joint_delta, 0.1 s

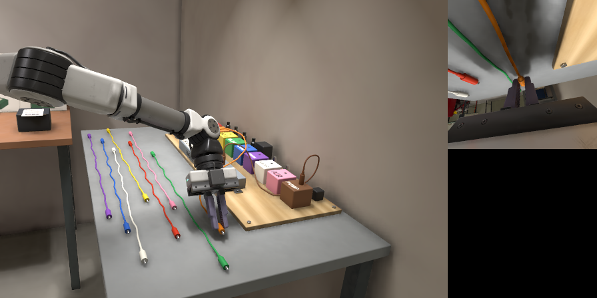R joints 37 101 -116 83 -112 84 -59, 870 -140 30, 22 -61 -77, 94 33 1, 12. Torso joints 625. Base. Camera 839 -816 443, 4 94 -33, 100 -2 6

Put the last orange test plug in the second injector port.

R520536541555538549516488 T499 B500500500
